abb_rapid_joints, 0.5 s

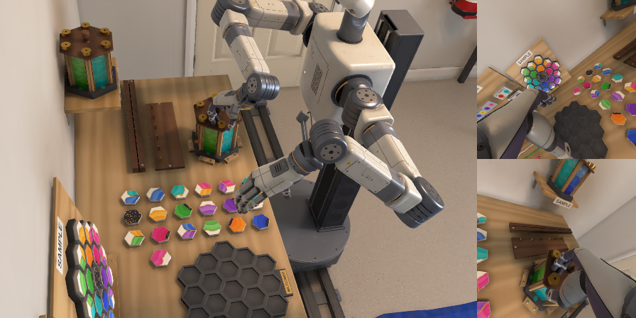R joints 107 -9 -96 92 85 -112 143, 440 99 163, 0 0 -100, 68 -73 0, 34, tips 15 22 124, 23 72 125, 6 72 125, -10 40 59, -22 40 54. L joints 88 93 -52 105 92 -89 13, 429 499 308, 0 0 -100, -100 0 0, 96, tips 15 12 123, 21 -106 124, 4 -106 125, -13 -107 122, -28 -104 102. Torso joints 624. Base. Camera 723 1140 1197, -22 -64 -74, -97 21 11
T_ROB_R: MoveAbsJ [106.9,-9.2,-95.6,92.1,85.1,-112.1,143.4], vmax, fine, tool0;
T_ROB_R: g_MoveTo 34.3;
T_ROB_R: Set_thumb [15.4,22.4,124.3];
T_ROB_R: Set_index [23.4,71.8,125.2];
T_ROB_R: Set_middle [6.4,71.7,125.4];
T_ROB_R: Set_ring [-9.7,40.0,59.1];
T_ROB_R: Set_little [-22.0,40.3,54.0];
T_ROB_L: MoveAbsJ [87.8,93.0,-51.6,105.1,91.7,-88.8,12.8], vmax, fine, tool0;
T_ROB_L: g_MoveTo 96.0;
T_ROB_L: Set_thumb [15.1,12.0,123.1];
T_ROB_L: Set_index [21.1,-105.7,124.2];
T_ROB_L: Set_middle [4.0,-106.2,125.3];
T_ROB_L: Set_ring [-12.5,-106.9,121.5];
T_ROB_L: Set_little [-28.1,-104.4,102.2];
Set_torso [624.4];
Set_base [0.0,0.0,0.0];

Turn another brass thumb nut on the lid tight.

T_ROB_R: MoveAbsJ [107.4,-6.6,-95.5,97.0,81.1,-108.2,135.6], vmax, fine, tool0;
T_ROB_R: g_MoveTo 35.1;
T_ROB_R: Set_thumb [15.5,21.7,124.3];
T_ROB_R: Set_index [23.4,71.9,125.2];
T_ROB_R: Set_middle [6.3,71.6,125.4];
T_ROB_R: Set_ring [-9.7,40.0,64.4];
T_ROB_R: Set_little [-20.9,39.6,58.3];
T_ROB_L: MoveAbsJ [87.8,92.9,-51.5,105.2,91.6,-88.9,12.9], vmax, fine, tool0;
Set_base [0.0,0.1,0.0];
